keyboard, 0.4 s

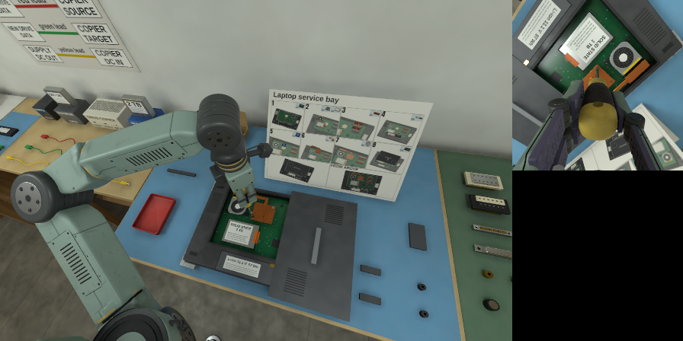R -91 502 266, -1 100 1, -45 -1 89, 31. Base. Camera 1562, -10 83 55, 99 12 0

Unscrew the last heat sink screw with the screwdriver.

> d1 q48 x31
